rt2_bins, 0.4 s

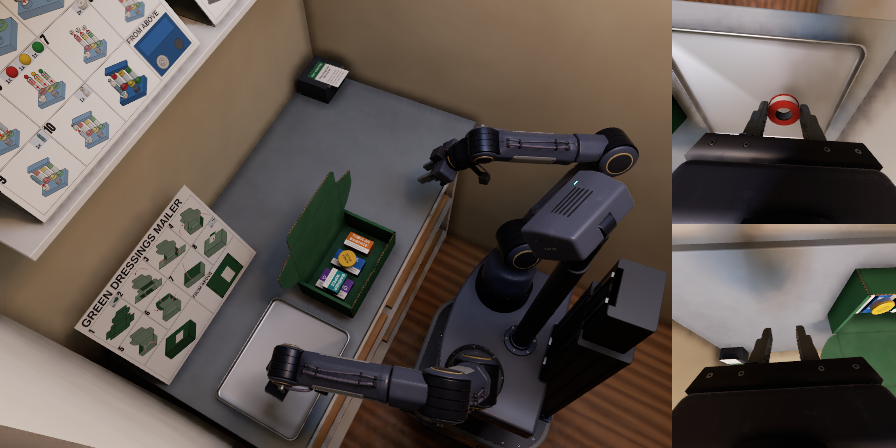R 352 -235 153, 58 1 -81, 0 100 1, 34. L 473 391 77, 21 -2 -98, 9 100 0, 44. Base. Camera 131 558 1364, 28 -40 -87, -91 -41 -9

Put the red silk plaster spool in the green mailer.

0 128 128 128 128 128 128 176 135 64 159 128 128 128 175 128 128 128
